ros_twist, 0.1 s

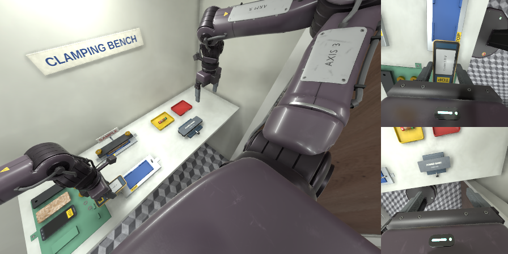R 440 -455 278, 0 0 -100, 0 -100 0, 110. L 432 112 86, 0 0 -100, -100 -9 0, 58. Base. Camera 112 -52 661, 46 -42 -78, -67 -74 0

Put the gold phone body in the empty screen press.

right_twist: {linear: {x: 0.000, y: -0.003, z: -0.001}, angular: {x: 0.00, y: 0.00, z: 0.00}}
right_gripper: {position: 0.110}
left_twist: {linear: {x: 0.031, y: -0.265, z: -0.020}, angular: {x: 0.03, y: 0.01, z: -0.08}}
left_gripper: {position: 0.054}
cmd_vel: {linear: {x: 0.000, y: 0.000}, angular: {z: 0.00}}
